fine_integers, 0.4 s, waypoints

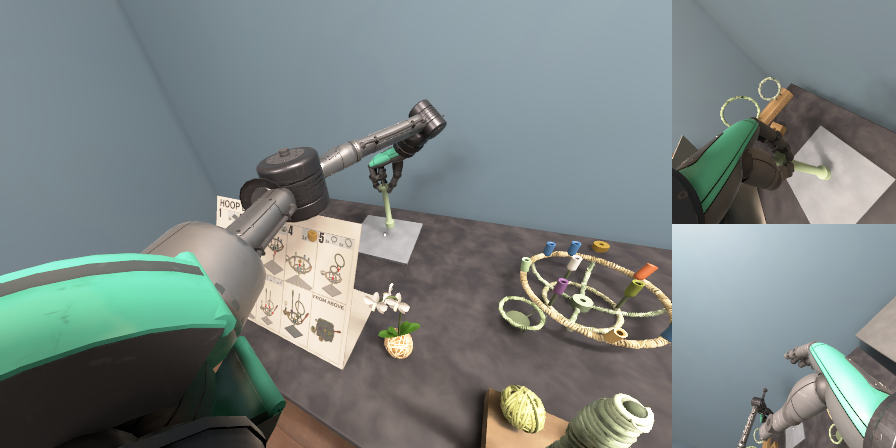R 471 -223 535, 12 99 4, 99 -12 -5, 96, tips 15 -12 123, 21 106 124, 4 106 125, -13 107 122, -28 104 102. L 641 464 187, -6 4 -100, 7 -100 -4, 3, tips 15 -38 123, 23 -51 122, 6 -61 125, -10 -43 56, -22 -42 51. Base. Head 48 28. Camera 152 68 522, 48 66 -57, 73 -67 -15
47141,-22263,53480,-12863,-10818,-12806,9600,1496,-1204,12306,2111,10564,12424,396,10632,12533,-1254,10667,12163,-2811,10437,10222,64051,46362,18750,-31001,-1027,903,325,1539,-3777,12337,2265,-5092,12230,620,-6113,12508,-1048,-4268,5589,-2191,-4158,5102,0,0,0,8429,4809

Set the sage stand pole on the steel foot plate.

47104,-22271,53495,-12903,-10799,-12808,9600,1492,-1200,12307,2113,10562,12425,393,10631,12533,-1256,10666,12164,-2812,10435,10223,64155,46635,17629,-30614,-1005,2169,3,1327,-4933,11884,2183,-4972,12219,520,-4623,11767,-1069,-4302,5567,-2119,-4077,5195,41,12,-4,8415,4802
